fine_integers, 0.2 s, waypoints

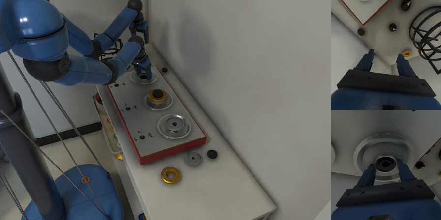R 526 260 102, 22 12 -97, -50 86 0, 62. L 578 448 209, 17 18 -97, -71 70 0, 65. Base. Camera 102 -919 1007, 31 66 -68, 92 -40 4
52642,26010,10214,-7539,27974,945,6223,57789,44849,20925,-11198,26825,1406,6486,0,0,0

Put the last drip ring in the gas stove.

52641,26028,8937,-7535,27959,960,5286,57792,44844,20924,-11199,26827,1407,6486,1,-21,-6
